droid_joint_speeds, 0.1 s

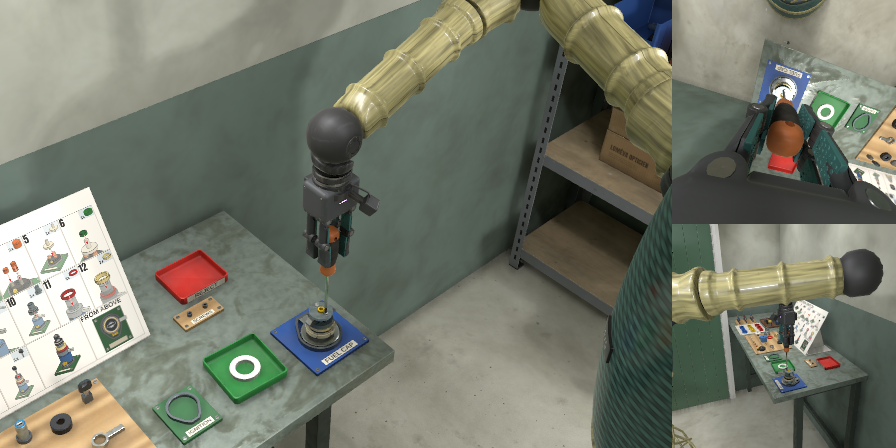R joints 106 60 62 122 89 75 -86, 619 -278 242, 1 -1 -100, 56 83 0, 30. Torso joints 810. Camera 411 780 1201, 14 -75 -64, -98 -22 4

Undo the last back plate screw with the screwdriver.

[0.04, -0.01, -0.06, -0.04, 0.07, -0.07, -1.94, 0.81, 0.002]
